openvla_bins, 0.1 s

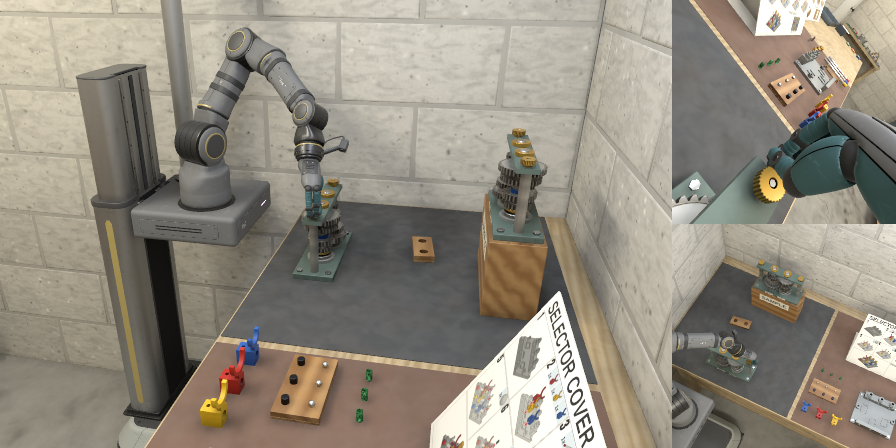R -48 -26 1247, 1 91 41, -4 41 -91, 0, tips 24 48 95, 18 48 105, 5 48 105. Base. Camera 1478, 0 -91 -41

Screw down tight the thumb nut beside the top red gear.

128 125 127 128 128 128 0 127 116 132 129 139 131 128 138 131 128 128 128
